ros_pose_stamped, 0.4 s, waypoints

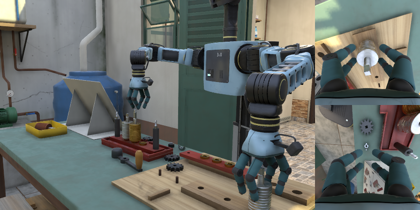R 447 -131 155, 0 0 -100, 91 42 0, 20, tips 19 -18 131, 19 18 131, -19 18 131, -19 -18 131. L 404 666 85, 0 0 -100, 100 9 0, 52, tips 19 34 131, 19 -34 131, -19 -35 131, -19 35 131. Base. Camera 829 1156 363, -34 -93 -15, -94 35 0
right_pose: {position: {x: 0.4471, y: -0.1309, z: 0.1546}, orientation: {x: 0.538, y: 0.843, z: 0.000, w: 0.000}}
right_gripper: {position: 0.0196}
right_thumb: {thumb_x: 0.0187, thumb_y: -0.0179, thumb_z: 0.1305}
right_index: {index_x: 0.0186, index_y: 0.0179, index_z: 0.1306}
right_middle: {middle_x: -0.0186, middle_y: 0.0179, middle_z: 0.1307}
right_ring: {ring_x: -0.0186, ring_y: -0.0180, ring_z: 0.1309}
left_pose: {position: {x: 0.4044, y: 0.6657, z: 0.0847}, orientation: {x: -0.676, y: -0.737, z: -0.001, w: 0.000}}
left_gripper: {position: 0.0518}
left_thumb: {thumb_x: 0.0187, thumb_y: 0.0342, thumb_z: 0.1314}
left_index: {index_x: 0.0186, index_y: -0.0338, index_z: 0.1311}
left_middle: {middle_x: -0.0186, middle_y: -0.0347, middle_z: 0.1309}
left_ring: {ring_x: -0.0186, ring_y: 0.0345, ring_z: 0.1311}
base: {forward: 0.0000, left: 0.0000, turn_left: 0.000}

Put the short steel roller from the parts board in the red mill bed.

right_pose: {position: {x: 0.4473, y: -0.1307, z: 0.1546}, orientation: {x: 0.538, y: 0.843, z: 0.000, w: 0.000}}
right_thumb: {thumb_x: 0.0187, thumb_y: -0.0182, thumb_z: 0.1305}
right_index: {index_x: 0.0186, index_y: 0.0176, index_z: 0.1306}
right_middle: {middle_x: -0.0186, middle_y: 0.0188, middle_z: 0.1307}
right_ring: {ring_x: -0.0186, ring_y: -0.0184, ring_z: 0.1309}
left_pose: {position: {x: 0.4044, y: 0.6663, z: 0.0834}, orientation: {x: -0.676, y: -0.737, z: -0.001, w: 0.000}}
left_gripper: {position: 0.0404}
left_thumb: {thumb_x: 0.0187, thumb_y: 0.0280, thumb_z: 0.1315}
left_index: {index_x: 0.0186, index_y: -0.0288, index_z: 0.1311}
left_middle: {middle_x: -0.0186, middle_y: -0.0288, middle_z: 0.1309}
left_ring: {ring_x: -0.0186, ring_y: 0.0286, ring_z: 0.1311}
base: {forward: 0.0000, left: -0.0001, turn_left: 0.000}
